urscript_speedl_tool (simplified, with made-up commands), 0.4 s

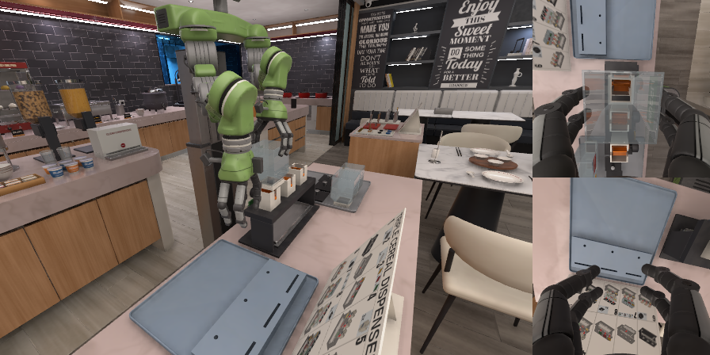R -64 288 478, 0 100 0, 31 0 95, 58, tips 19 -37 146, 18 37 147, -18 37 146, -18 -37 147. L 2 217 739, -11 98 -16, -85 -1 53, 90, tips 18 54 147, 18 -52 147, -18 -52 147, -18 54 147. Base. Camera 559, -1 39 92, 100 3 0

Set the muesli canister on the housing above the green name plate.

right: speedl(in_tool([0.000, 0.000, 0.000, 0.00, 0.00, 0.00]), a=5)
right: rq_move(138)
right: set_thumb([0.000, 0.000, 0.000])
right: set_index([0.000, 0.000, 0.000])
right: set_middle([0.000, 0.000, 0.000])
right: set_ring([0.000, 0.000, 0.000])
left: speedl(in_tool([0.031, -0.001, 0.007, 0.00, 0.00, 0.00]), a=5)
left: rq_move(102)
left: set_thumb([0.000, 0.000, 0.000])
left: set_index([0.000, 0.000, 0.000])
left: set_middle([0.000, 0.000, 0.000])
left: set_ring([0.000, 0.000, 0.000])
set_base([0.000, 0.000, 0.000])
